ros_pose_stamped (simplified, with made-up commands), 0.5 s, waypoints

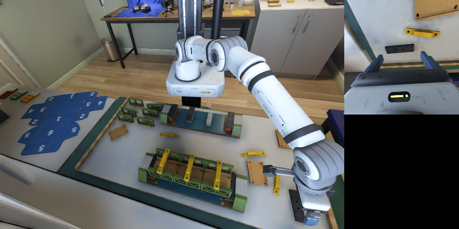R 723 409 58, 2 27 -96, -100 8 0, 105. Camera 926 112 599, -67 -19 -72, -18 98 -10
pose: {position: {x: 0.7229, y: 0.4091, z: 0.0578}, orientation: {x: -0.671, y: 0.729, z: 0.093, w: 0.099}}
gripper: {position: 0.1052}

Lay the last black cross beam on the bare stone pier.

pose: {position: {x: 0.7271, y: 0.4108, z: 0.0516}, orientation: {x: -0.670, y: 0.729, z: 0.096, w: 0.103}}
